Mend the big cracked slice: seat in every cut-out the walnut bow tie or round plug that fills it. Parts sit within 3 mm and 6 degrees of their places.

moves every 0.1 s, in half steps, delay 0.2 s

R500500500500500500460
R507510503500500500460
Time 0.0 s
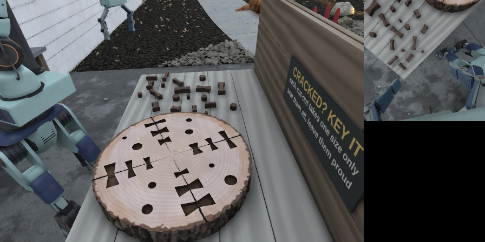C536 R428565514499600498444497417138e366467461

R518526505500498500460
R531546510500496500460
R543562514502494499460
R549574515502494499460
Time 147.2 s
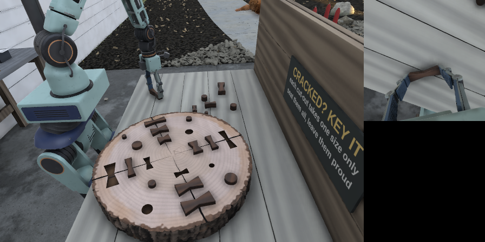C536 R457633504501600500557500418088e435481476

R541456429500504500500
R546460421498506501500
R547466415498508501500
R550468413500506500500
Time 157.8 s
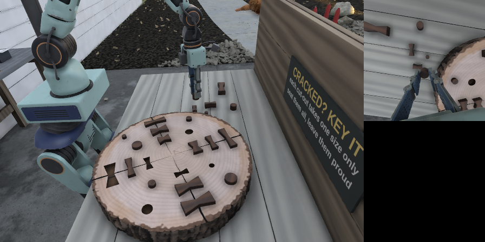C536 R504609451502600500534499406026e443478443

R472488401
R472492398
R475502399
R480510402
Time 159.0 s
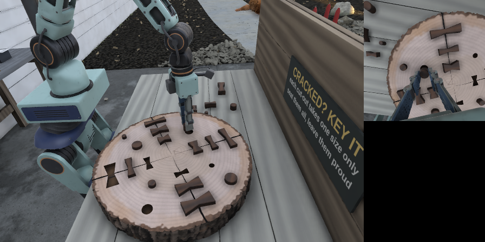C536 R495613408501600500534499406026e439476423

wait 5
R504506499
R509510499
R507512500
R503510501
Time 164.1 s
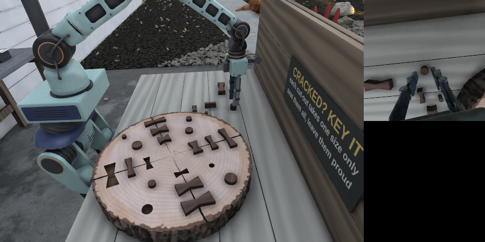C536 R546625462501600500509500400043e471510452

R502526499
R502526499
R500516500499500498500
R499510498
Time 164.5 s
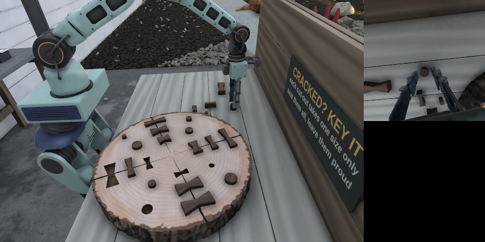C536 R546629462501600500509500400043e472512452

R500506500
hold
hold
R500500500500500500460
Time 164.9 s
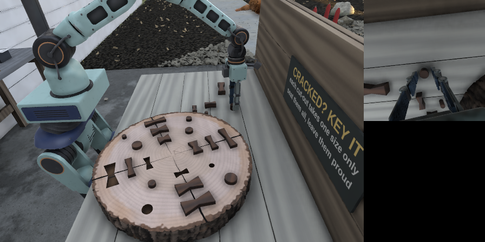C536 R546631461501600499509499400043e473513452

R500500500500500500460
R500500500500500500460
R500500500500500500462
hold
hold
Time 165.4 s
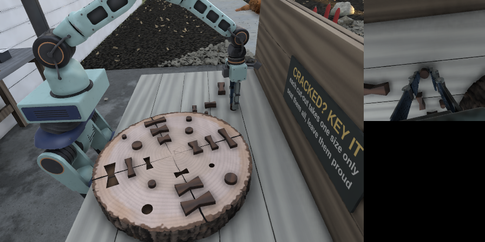C536 R546631462501600499509499400027e473513452

hold
hold
R498480497
R493460490
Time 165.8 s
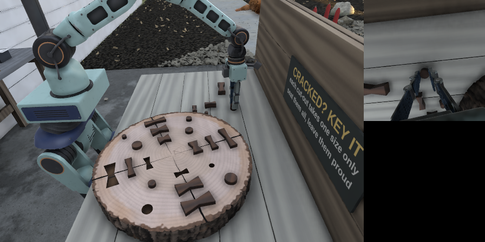C536 R546631461501600499509499400026e473513452

R483442475
R473436460
R463440441
R454448428
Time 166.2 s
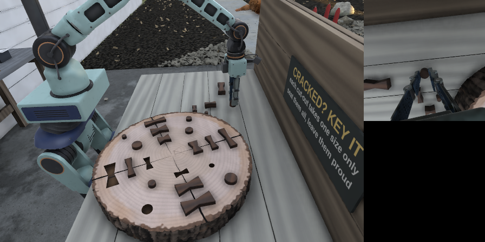C536 R544623459502600499509499400026e470507450

R448456422
R445464419
R447472418
R446478416
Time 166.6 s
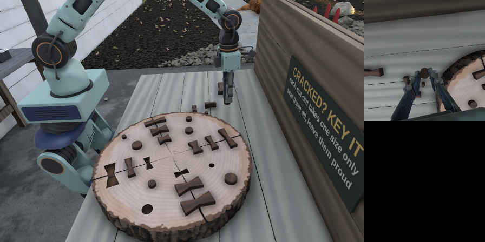C536 R534612444502600499509499400026e460493442

R445482414
R444484413
R445486414
R444488413
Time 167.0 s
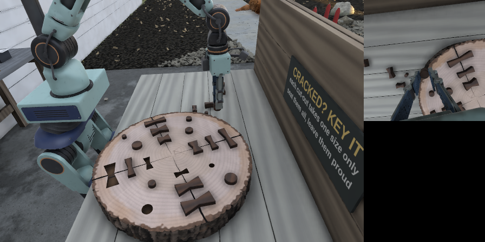C536 R524607428502600499509499400026e451484434

R442492411
R444494413
R445496414
R444496413
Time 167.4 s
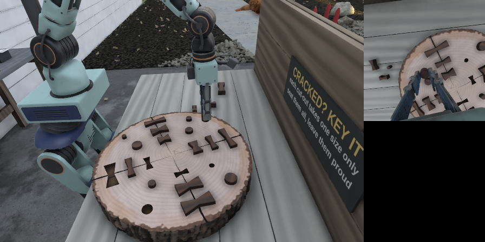C536 R509604406502600499509499400026e443479426

R444498413
R442500411e481496472
R446502413
R446504413
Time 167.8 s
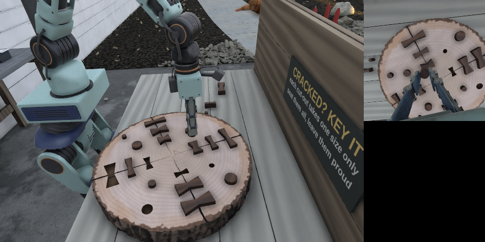C536 R497603387502600499509499400026e437476418

R444506410
R444508410
R445510411
R448512412
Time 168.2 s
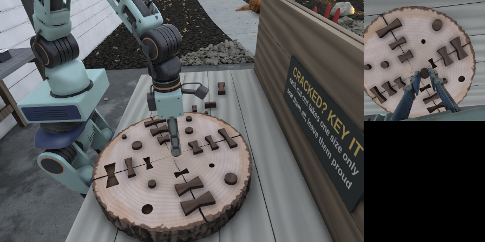C536 R485604368501600499509499400026e433477411

R447514410
R449518414
R460522426
R474522443
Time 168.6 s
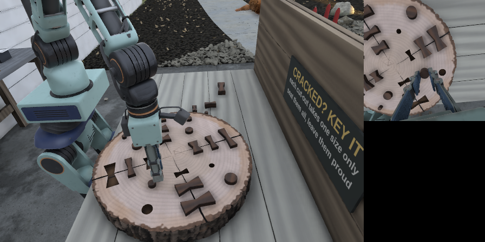C536 R473607348501600499509499400026e431480401

R484520462
R494516480
R499510491
R501506497
